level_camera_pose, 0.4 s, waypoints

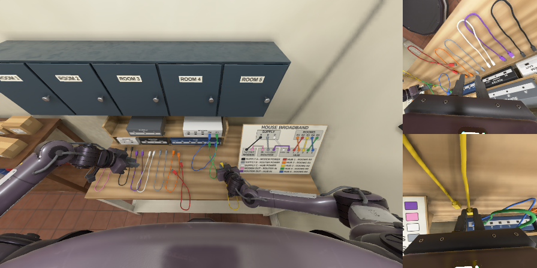R 126 734 332, -12 67 73, -99 0 -16, 14. L -315 585 282, 33 89 32, -70 0 71, 24. Base. Head 0 52. Camera 768, 0 79 61, 100 0 0
R531683333488567573401500484014 L421646320533589532430500571024 B500500500 E500500

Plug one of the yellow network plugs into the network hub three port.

R527669323490567574401500487000
